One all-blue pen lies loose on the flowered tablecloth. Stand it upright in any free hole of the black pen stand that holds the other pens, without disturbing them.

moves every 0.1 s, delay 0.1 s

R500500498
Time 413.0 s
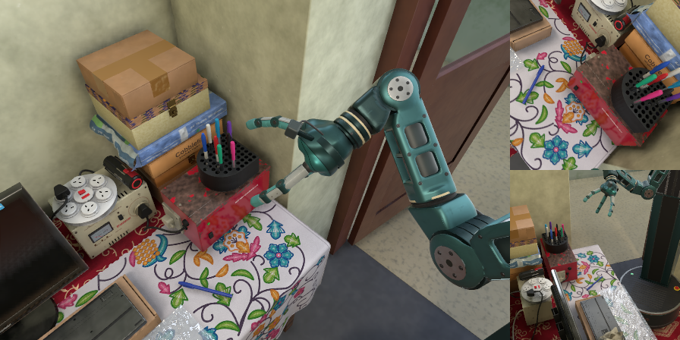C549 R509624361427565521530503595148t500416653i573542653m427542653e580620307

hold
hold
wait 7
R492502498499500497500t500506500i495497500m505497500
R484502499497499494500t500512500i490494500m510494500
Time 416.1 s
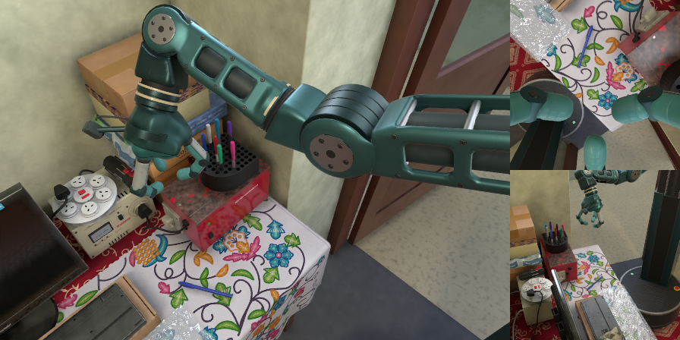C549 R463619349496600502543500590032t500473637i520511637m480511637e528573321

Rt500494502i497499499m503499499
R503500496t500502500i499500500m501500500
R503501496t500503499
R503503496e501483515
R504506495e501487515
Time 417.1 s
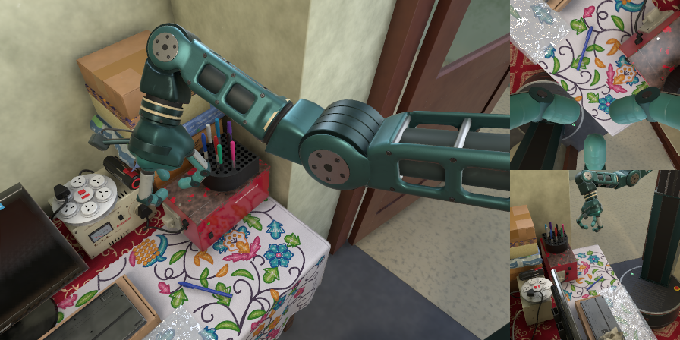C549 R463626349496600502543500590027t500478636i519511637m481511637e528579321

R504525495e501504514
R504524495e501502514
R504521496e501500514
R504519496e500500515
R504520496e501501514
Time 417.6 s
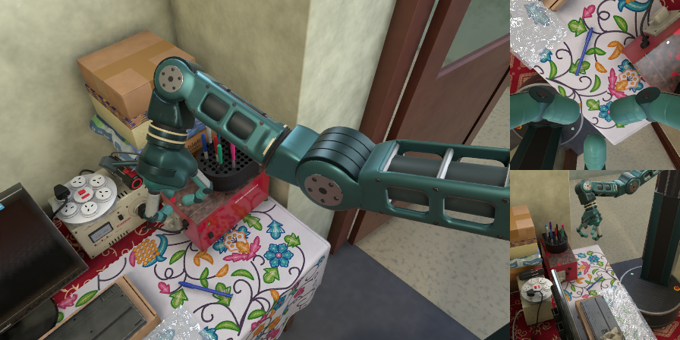C549 R463640349496600502543500590027t500478636i519511637m481511637e528591321

R504520495e501501514
R504517495e501500514
R504516495e500499514
R504517496e500499514
R504519496e500500514
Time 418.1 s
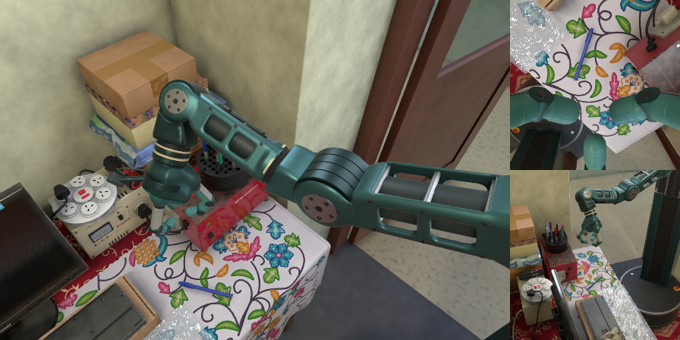C549 R463648349496600502543500590027t500478636i519511637m481511637e528599321

R504519496e500501514
R503519496e500501514
R503519496e500502514
R504521496e501504513
R504521495e501504513
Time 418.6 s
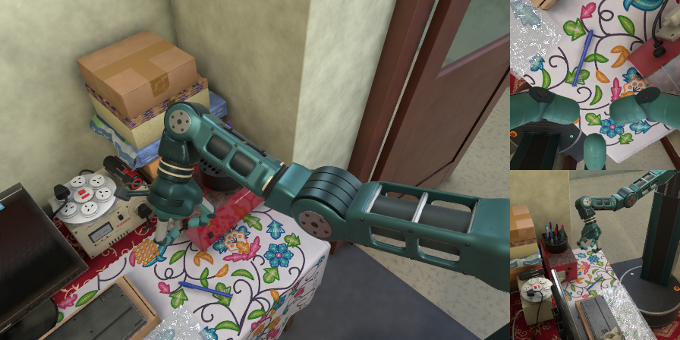C549 R463659349496600502543500590027t500478636i519511637m481511637e528609322

R504521495e501503513
R504518496e500502513
R504519496e500502513
R504519496e501502513
R504518496e501501513
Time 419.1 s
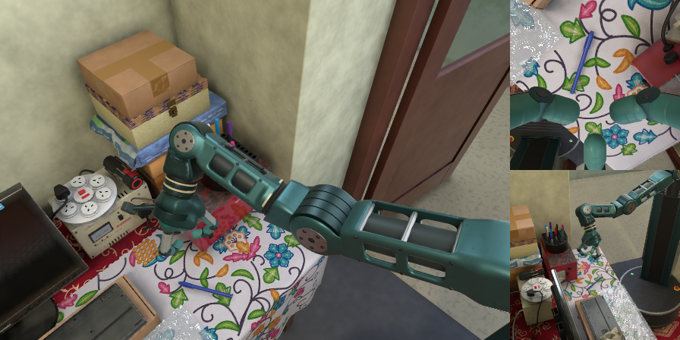C549 R463670349496600502543500590027t500478636i519511637m481511637e528622322

R503517496e500501513
R503519496e500503513
R504521496e501505512
R504520496e501504512
R504519496e501503512
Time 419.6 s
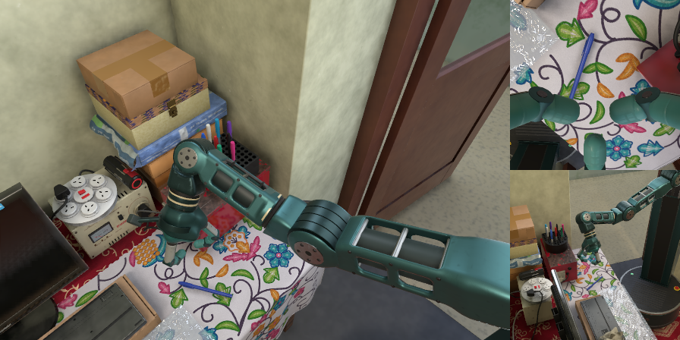C549 R463681349496600502543500590027t500478636i519511637m481511637e528632322

R503519496e500502512
R503519496e500503512
R504520496e501505512
R504519496e501504512
R504519496e501503512
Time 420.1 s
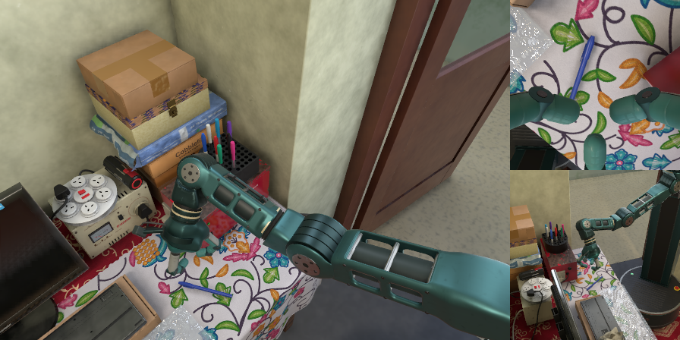C549 R463691349496600502543500590027t500478636i519511637m481511637e528642322

R503517496e500502512
R503520496e500504512
R503522496e501506512
R504522496e501507511
R504519497e501505511
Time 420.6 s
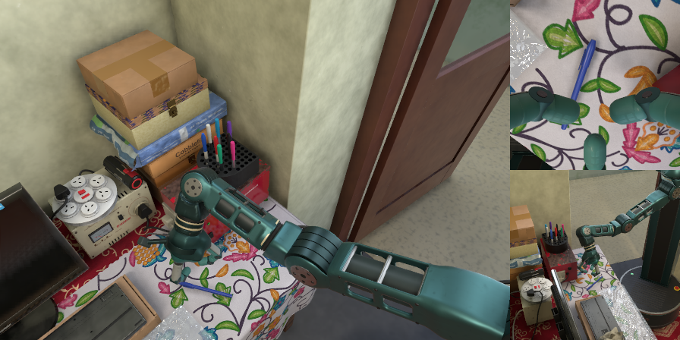C549 R463701349496600502543500590027t500478636i519511637m481511637e528650322

R504519497e501504512
R503519496e501504511
R503519496e501505511
R503519496e501506511
R504517496e501506511
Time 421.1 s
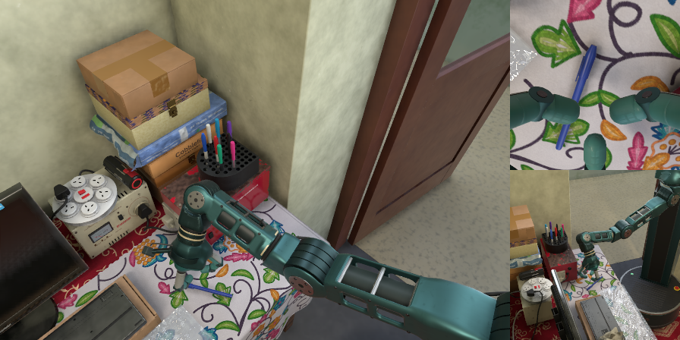C549 R463712349496600502543500590027t500478636i519511637m481511637e528662322

R504514496e501504511
R504511497e501499511
R503507497e500494511
hold
hold
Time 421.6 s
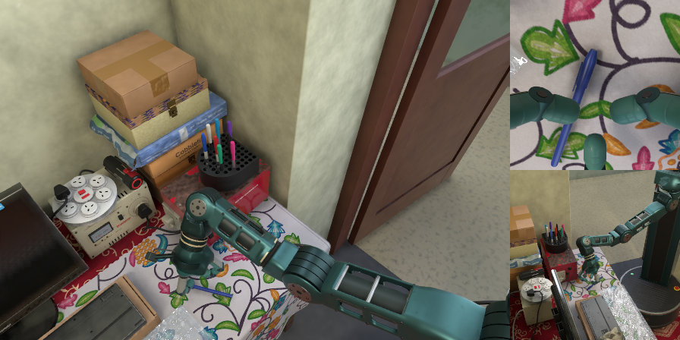C549 R463716349495600502543500590027t500478636i519511637m481511637e528668322

R504501496
hold
hold
R504506495
R505512492500501500500
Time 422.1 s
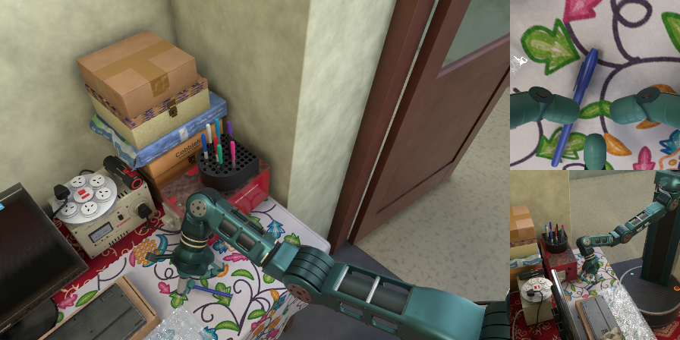C549 R463717349495600502543500590027t500478636i519511637m481511637e528669322

R505516491
R504515492
R503513494
R503511496
R503509497
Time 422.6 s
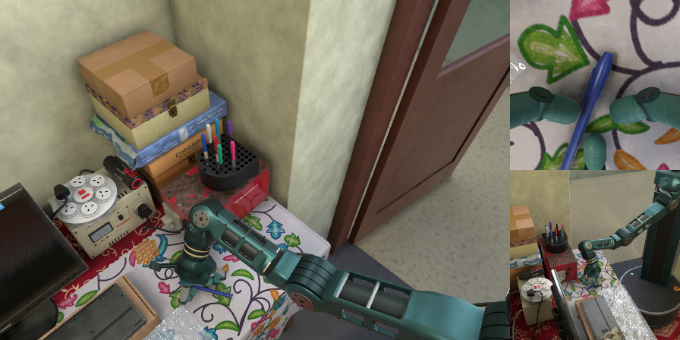C549 R464724347496600502544500590027t500478636i519511637m481511637e529674320

R503507497
hold
hold
Rt500502500i498499500m501499501
Rt500508500i493496500m506496501
Rt500503500i498499499m502499500
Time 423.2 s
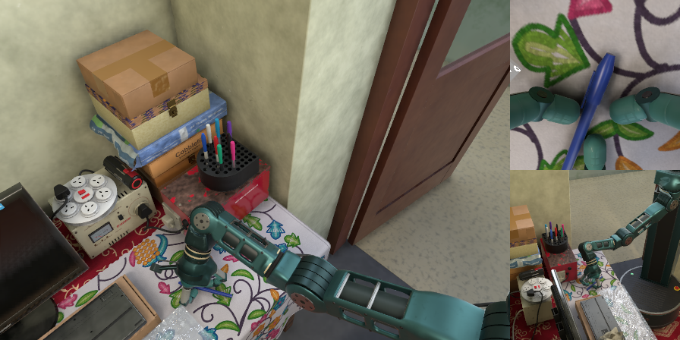C549 R464726347496600502544500590027t500478636i519511637m482511635e530674320

Rt500501499i496498498m503498499
Rt500501498i495497496m504498497
Rt500504498i493496496m506496497
hold
hold
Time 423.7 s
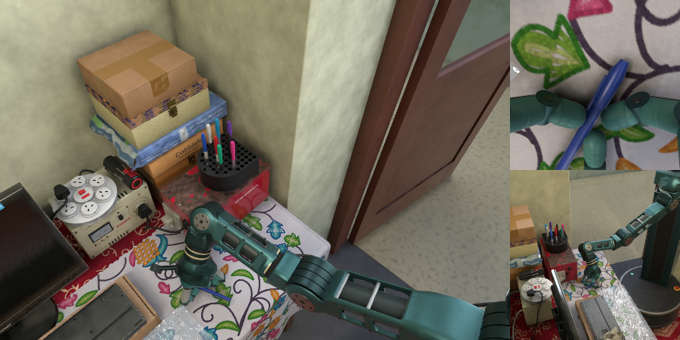C549 R464726347496600502544500590011t500484634i510506633m489506633e530675320

Rt500504499i497498499
hold
Rm503498499
Rt500504498
hold
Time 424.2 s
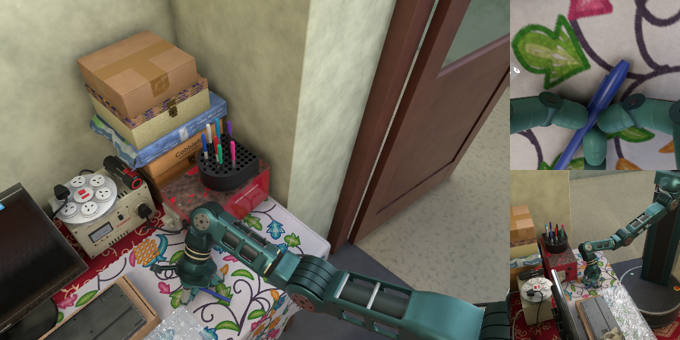C549 R464726347495600502544500590009t500485635i510506634m490506633e530675320

Rt500505498i496498498
hold
hold
R503500497
R503497497
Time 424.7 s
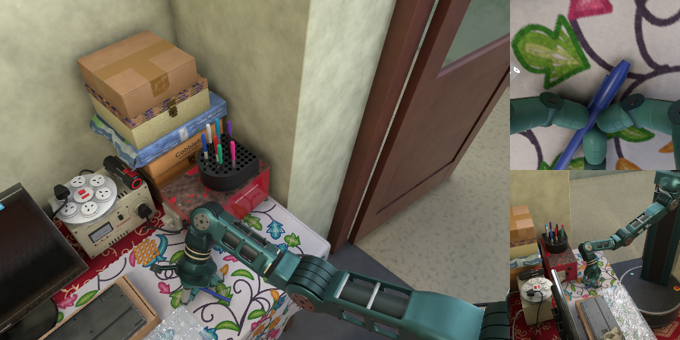C549 R464726347495600502544500590008t500485635i509505634m490506634e530675320

R502493497
R502488497
R502482497
R502478498
R502480498
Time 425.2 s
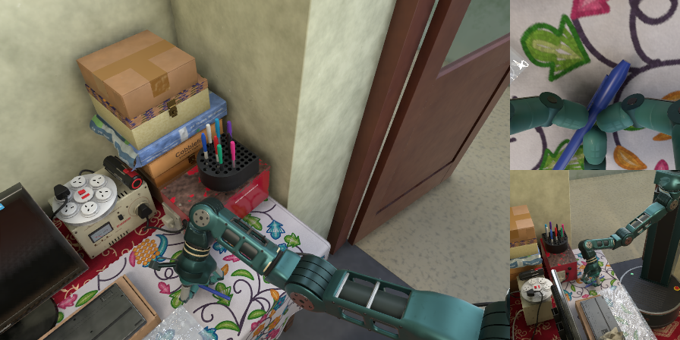C549 R464721347495600502544500590008t500485635i509505634m490506634e529674321

R502484497
R502491497
R502496497
hold
hold
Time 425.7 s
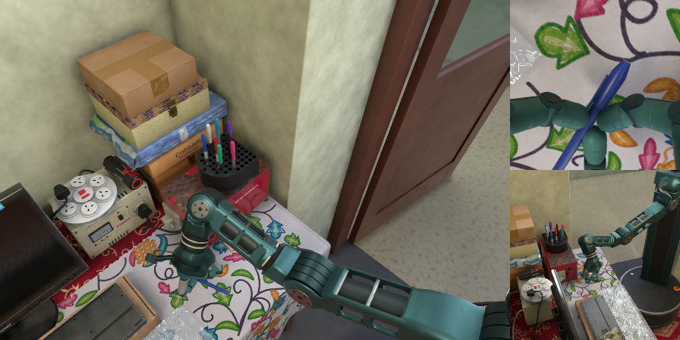C549 R464714347495600502544500590008t500485635i509505634m490506634e528671321

hold
hold
R502501497
R502502497
hold
R502501497
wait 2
R500494498502500502500
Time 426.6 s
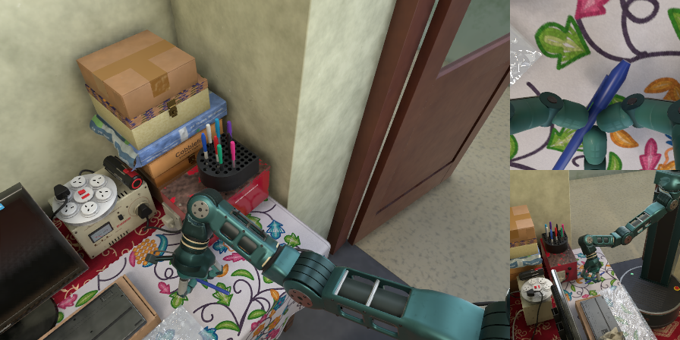C549 R464714347495600502544500590008t500485635i509505634m490506634e528672321

R497486501503500505500
R495476504504500508500
R494467507506500511500
R495460511508500514500
R498457514509500517500
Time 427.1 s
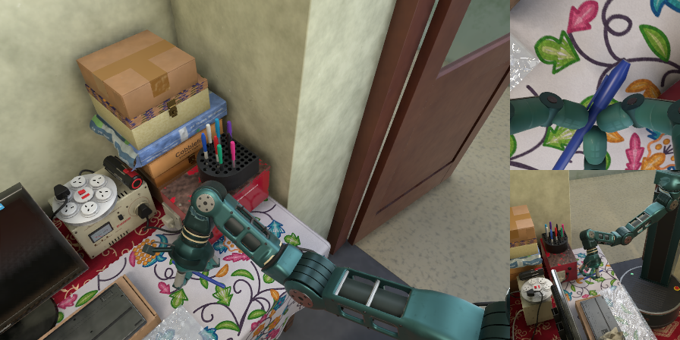C549 R461702350482598510544499590008t500485635i509505634m490506634e529673322

R504457519509500518500
R510460524510500518500
R515464528510501518500
R520469531510502517500
R523473532509502516500i497497497
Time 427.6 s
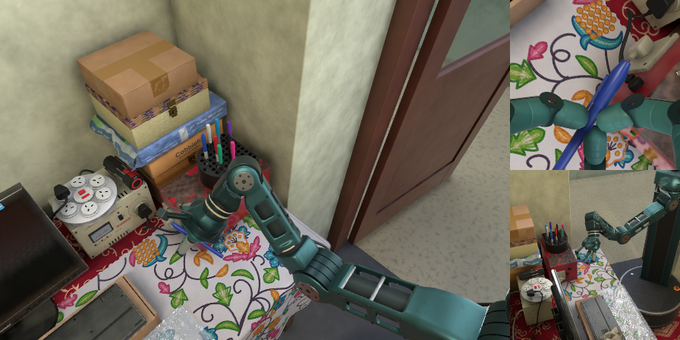C549 R465680363451583527545498589008t500485635i509505634m490506634e538678328

R525474532509503516500i497497497m502497499
R527475532509504516500i497497497m502497499
R528475531508504515500i497497497m502497498
R528474529508504515500
R528473528509505516500
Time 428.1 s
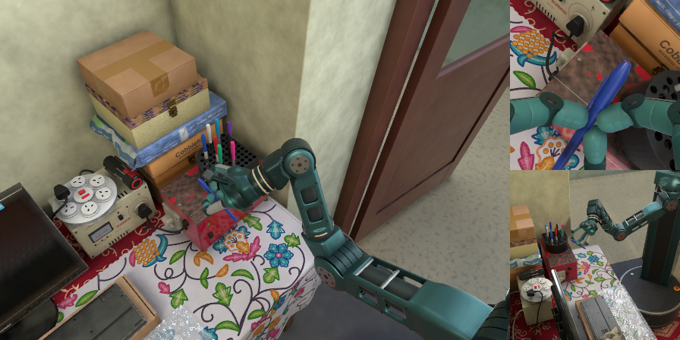C549 R479665382432561542552498586008t500485635i509505634m490506634e551683337

R528472528509505517500
R528472528509505517500
R526473529511506519500
R523477531512506520500
R518485533512507519500
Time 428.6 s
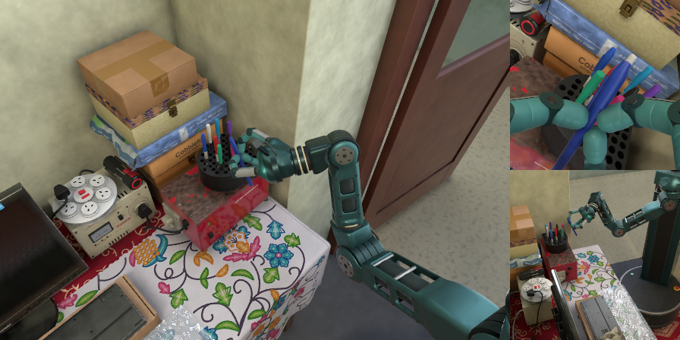C549 R493649398423527557560501580008t500485635i509505634m490506634e565688341

R513494532511508516500
R508501526509508512500
R505504519506506508500
R503504511504504505500
R502503505502503502500
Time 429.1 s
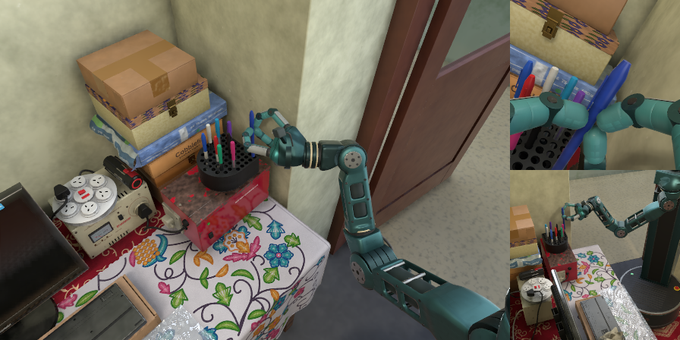C549 R499646413427501568568504573008t500485635i509505634m490506634e570693339

R501502501501502501500
hold
hold
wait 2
R499500497
R499499496
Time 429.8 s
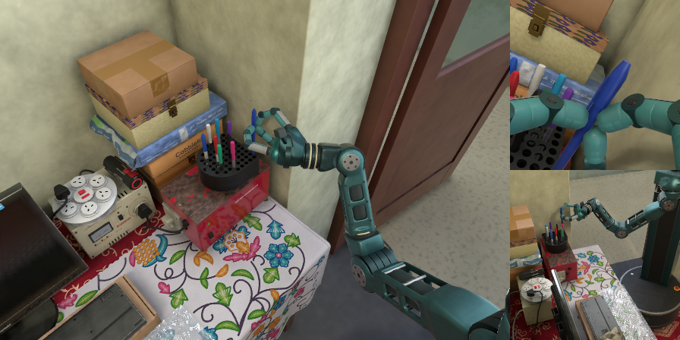C549 R500646415429498570570504571008t500485635i509505634m490506634e570694338

hold
R499500497
hold
hold
R500502497
R500504497501500499500
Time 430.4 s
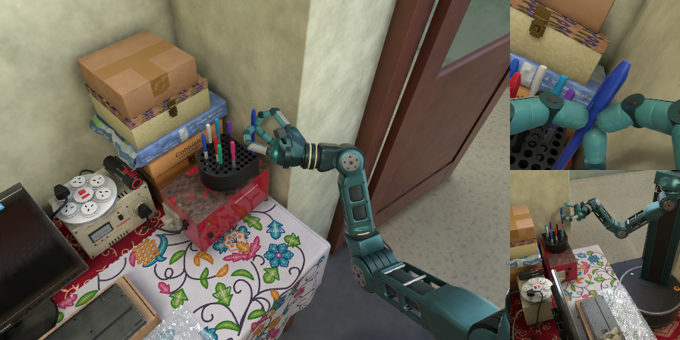C549 R500646414429498570570504571008t500485635i509505634m490506634e570694338

R500506497501500498500
R500506497
R500504497
R500502498
hold
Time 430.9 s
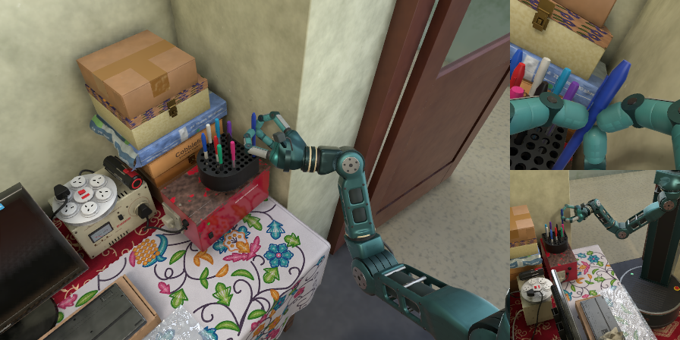C549 R500649414429498570570502571008t500485635i509505634m490506634e571695337

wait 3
R500501497
R500503497
R500504497
R499504498
R499504498
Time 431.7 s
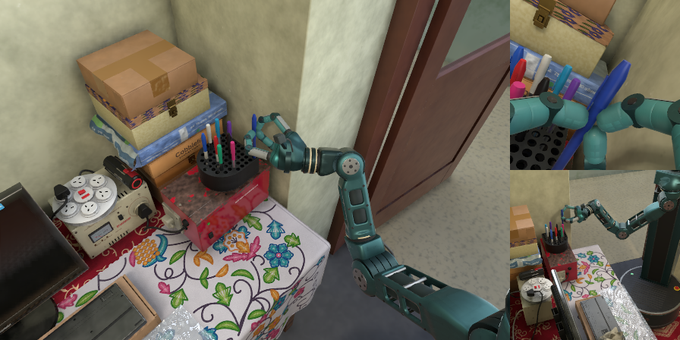C549 R500650414429498570570502571008t500485635i509505634m490506634e571696337

hold
hold
hold
R500503498
R500507498
R500512498
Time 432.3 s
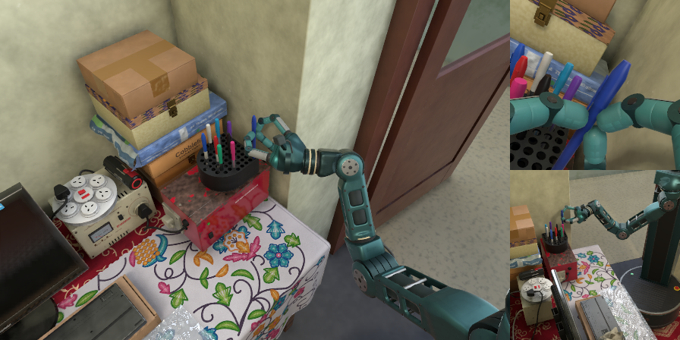C549 R500651414429498570570502571008t500485635i509505634m490506634e571696336

R500514498
R500516498
R499516497
R499513497
R499509498
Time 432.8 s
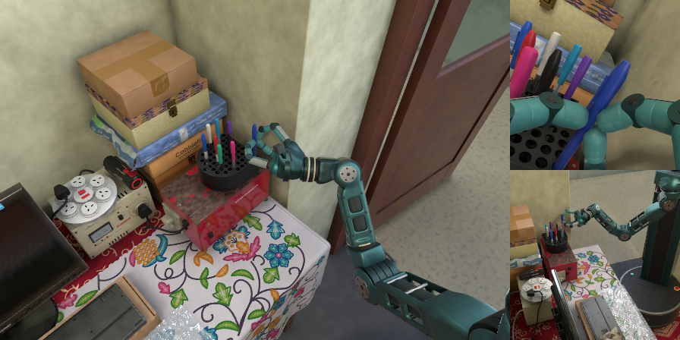C549 R500659414429498570570502571008t500485635i509505634m490506634e573700333

R500506498
R500505498
hold
R499502498
hold
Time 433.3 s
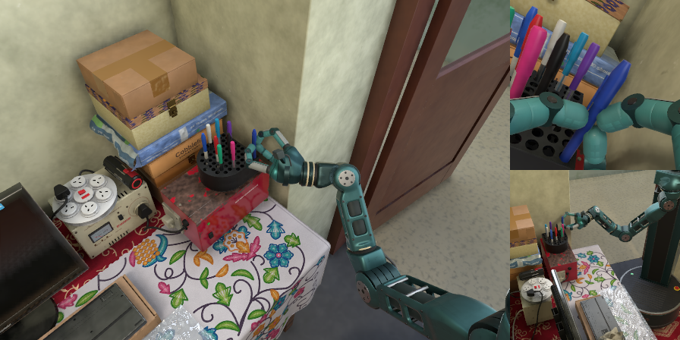C549 R500661414429498570570502571008t500485635i509505634m490506634e573701332

hold
hold
R500501497
R500503498
R500503498
R500503498
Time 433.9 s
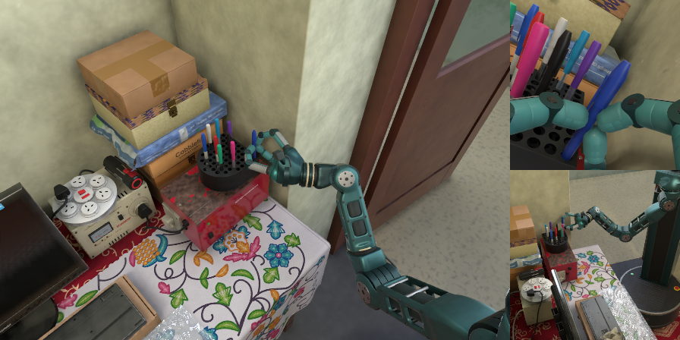C549 R500662414429498570570502571008t500485635i509505634m490506634e573702331

hold
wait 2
Rt500503498i498499498
Rt500500499i502501500m499501500
Rt500497501i506504502m494503502
Rt500496501i508504502m493504502
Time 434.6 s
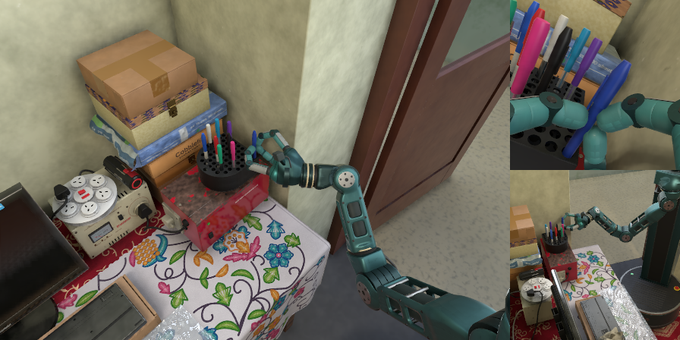C549 R500663414429498570570502571010t500484635i510506634m490506634e573702331

Rt500496501i507504502m493504502
Ri504502501m496502501
hold
hold
R502500495
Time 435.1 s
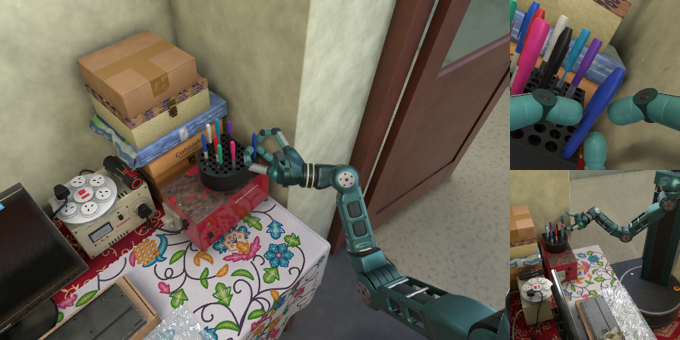C549 R500663414429498570570502571024t500480636i517510636m483510636e573702331

R506499491
R513495485
R521489478
R528484471
R533478467
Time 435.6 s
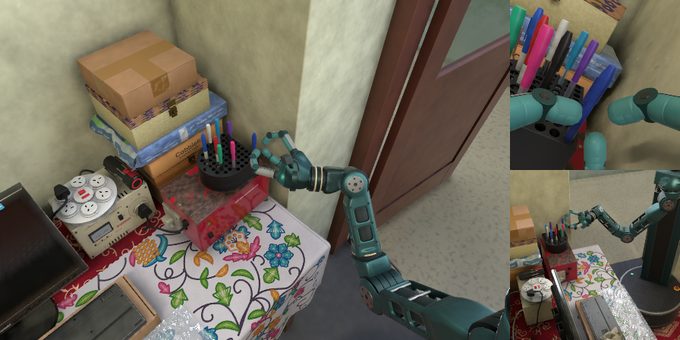C549 R507660407429498570570502571024t500480636i518510636m482510636e577705328

R531477469
R524481475
R514488483
R506495492
R501499497
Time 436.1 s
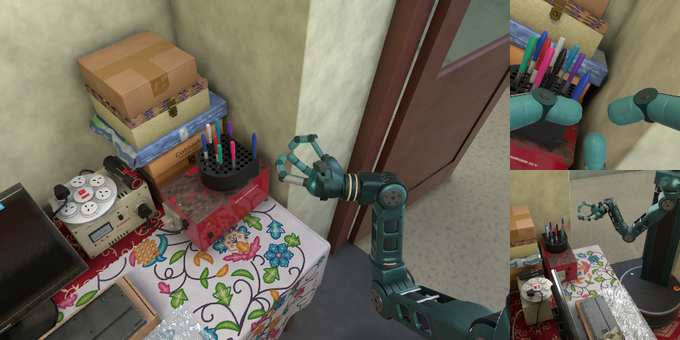C549 R520650395429498570570502571024t500480636i518510636m482510636e582707328

hold
hold
hold
hold
hold
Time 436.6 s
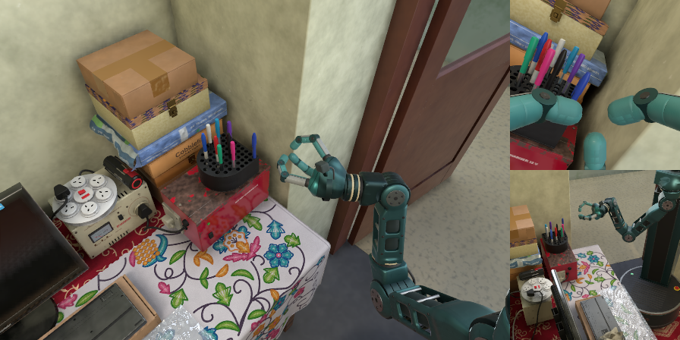C549 R520650395429498570570502571024t500480636i518510636m482510636e582707328

hold
hold
hold
hold
hold
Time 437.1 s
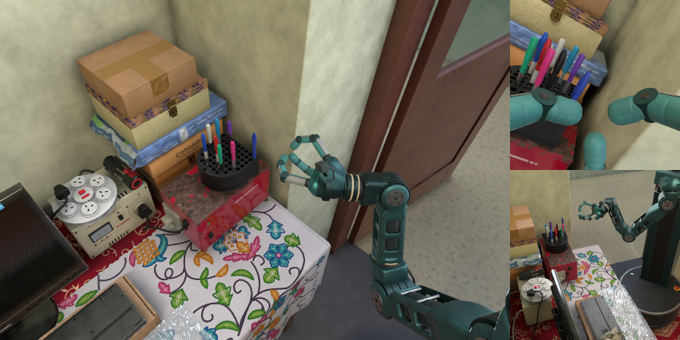C549 R520650395429498570570502571024t500480636i518510636m482510636e582707328

done
